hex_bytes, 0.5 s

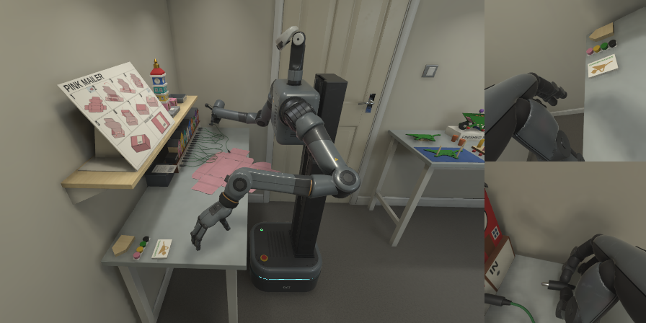R -240 698 1744, -42 90 -5, 22 15 96, 0, tips 16 34 107, 25 54 109, 6 45 64, -14 43 56. L -105 624 568, 0 100 0, 89 0 46, 96, tips 17 13 122, 29 -106 123, 6 -107 125, -18 -107 121. Base. Camera 743, 0 51 86, 100 0 0

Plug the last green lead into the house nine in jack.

9738019907DB821861FFF800800800800800800800800800800800800800800800800800800000800800800800800800800800800800800800800800800
